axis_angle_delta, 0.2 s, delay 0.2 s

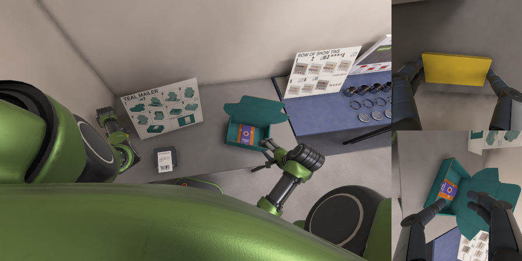R 380 -248 229, 54 45 -71, 54 46 71, 39, tips 0 -29 145, 12 27 147, -12 27 146. L 293 536 15, 0 0 -100, -93 -37 0, 111, tips 0 63 145, 12 -65 146, -12 -65 146. Base. Camera 88 15 968, 37 9 -92, 24 -97 0

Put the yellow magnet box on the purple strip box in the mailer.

right position: 0.0 0.0 0.0; gripper: 3.9; thumb: 0.0 0.0 0.0; index: 0.0 0.1 0.0; middle: 0.0 0.0 0.0
left position: -0.1 -0.2 1.0; rotation: -0.03 0.05 -1.00 1.0; gripper: 9.5; thumb: 0.0 -1.9 0.2; index: 0.0 1.8 0.3; middle: 0.0 1.6 0.3
base: 0.0 0.0 0.0
